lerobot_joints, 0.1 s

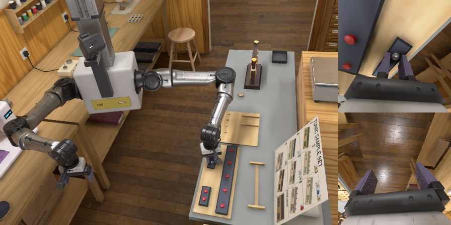R joints 98 21 -87 83 97 -97 62, 576 -71 237, 0 0 -100, 0 -100 0, 94. L joints 26 88 -43 114 82 -75 31, 369 496 34, 0 0 -100, 9 -100 0, 23. Torso joints 237. Base. Camera 1348 426 1243, -74 -8 -66, 1 99 -12
{"right_j1.pos": 97.9, "right_j2.pos": 21.3, "right_j3.pos": -86.7, "right_j4.pos": 82.6, "right_j5.pos": 96.6, "right_j6.pos": -97.1, "right_j7.pos": 62.0, "right_grip.pos": 100, "left_j1.pos": 26.4, "left_j2.pos": 88.3, "left_j3.pos": -43.5, "left_j4.pos": 114.2, "left_j5.pos": 81.6, "left_j6.pos": -75.1, "left_j7.pos": 31.3, "left_grip.pos": 25, "t1.pos": 236.6, "forward.pos": 0.0, "left.pos": 0.0, "turn_left.pos": 0.0}

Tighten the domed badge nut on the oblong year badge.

{"right_j1.pos": 97.9, "right_j2.pos": 21.3, "right_j3.pos": -86.7, "right_j4.pos": 82.6, "right_j5.pos": 96.6, "right_j6.pos": -97.1, "right_j7.pos": 62.0, "right_grip.pos": 100, "left_j1.pos": 26.3, "left_j2.pos": 87.4, "left_j3.pos": -42.8, "left_j4.pos": 114.5, "left_j5.pos": 81.0, "left_j6.pos": -75.9, "left_j7.pos": 59.2, "left_grip.pos": 25, "t1.pos": 236.6, "forward.pos": 0.0, "left.pos": 0.0, "turn_left.pos": 0.0}
